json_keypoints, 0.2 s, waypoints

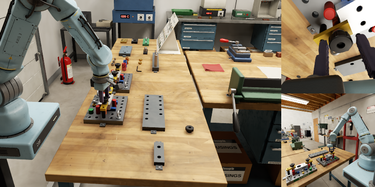R 415 115 94, 0 1 -100, 29 96 1, 41. Base. Camera 617 -812 600, -4 89 -45, 100 5 2
{"arm": {"points": [414.6, 113.9, 214.4, 405.8, 86.3, 94.1, 423.3, 144.6, 94.8]}, "base": [0.0, 0.0, 0.000]}

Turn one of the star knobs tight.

{"arm": {"points": [415.1, 114.0, 214.5, 406.8, 86.5, 94.1, 423.5, 145.0, 95.0]}, "base": [0.0, -0.1, 0.000]}
